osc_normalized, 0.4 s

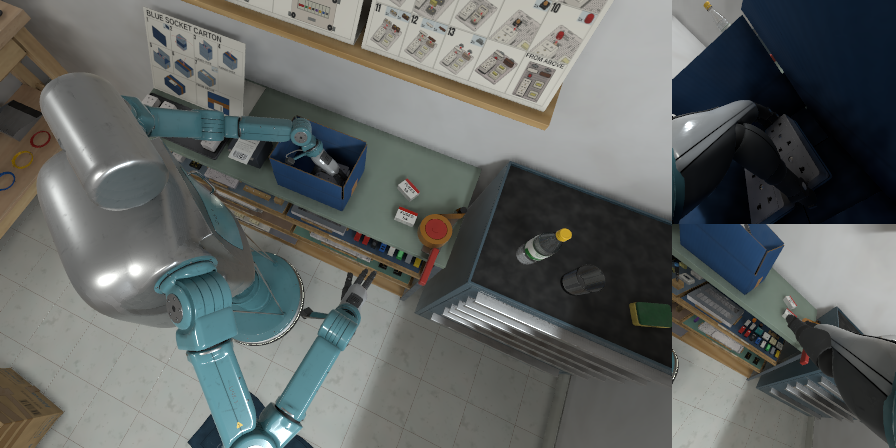R 298 -369 1051, -8 -4 -100, 90 42 -9, 30, tips 56 104 74, 27 144 97, 4 153 102. L 482 52 893, -10 -7 -99, -55 84 0, 96, tips 15 16 122, 21 -109 122, 3 -108 124. Base. Camera 201 -465 2072, 17 29 -94, 84 -54 -1

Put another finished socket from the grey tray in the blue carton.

[0.000, 0.000, 0.000, 0.000, 0.000, 0.000, 0.38, 0.000, 0.000, 0.000, 0.000, 0.000, 0.000, 0.000, 0.000, 0.000, 0.004, 0.002, -0.048, 0.000, 0.000, 0.000, -0.96, 0.000, 0.000, 0.000, 0.000, 0.000, 0.000, 0.000, 0.000, 0.000, 0.000, 0.000, 0.000]
